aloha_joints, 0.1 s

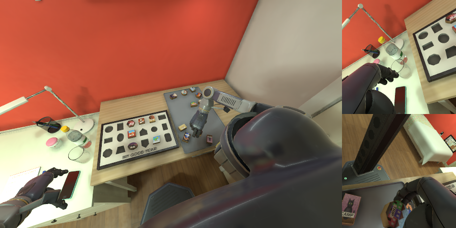R joints 85 71 -104 87 105 -91 -115, 303 -349 70, -2 0 -100, -48 88 1, 43, tips 15 16 124, 24 74 125, 6 74 125, -10 40 59, -21 40 53. L joints 106 62 -99 141 46 -75 33, 330 272 187, 0 0 -100, -100 0 0, 96, tips 15 12 123, 21 -106 124, 4 -106 125, -13 -107 122, -28 -104 102. Torso joints 639. Base. Head -31 52. Camera 96 -39 673, 53 -31 -79, -51 -86 0
[1.856, 1.087, -1.722, 2.463, 0.798, -1.302, 0.580, 1.00, 0.015, 0.012, 0.123, 0.021, -0.106, 0.124, 0.004, -0.106, 0.125, -0.013, -0.107, 0.122, -0.028, -0.104, 0.102, 1.484, 1.239, -1.823, 1.525, 1.834, -1.595, -2.008, 0.45, 0.015, 0.016, 0.124, 0.024, 0.074, 0.125, 0.006, 0.074, 0.125, -0.010, 0.040, 0.059, -0.021, 0.040, 0.053, 0.639, 0.000, 0.000, 0.000, -0.534, 0.906]

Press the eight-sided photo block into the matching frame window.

[1.859, 1.085, -1.727, 2.461, 0.794, -1.298, 0.578, 1.00, 0.015, 0.012, 0.123, 0.021, -0.106, 0.124, 0.004, -0.106, 0.125, -0.013, -0.107, 0.122, -0.028, -0.104, 0.102, 1.396, 1.167, -1.795, 1.607, 1.793, -1.498, -1.755, 0.30, 0.019, 0.060, 0.109, 0.021, 0.051, 0.119, 0.005, 0.053, 0.117, -0.010, 0.041, 0.057, -0.021, 0.041, 0.052, 0.639, 0.000, 0.000, 0.000, -0.533, 0.906]
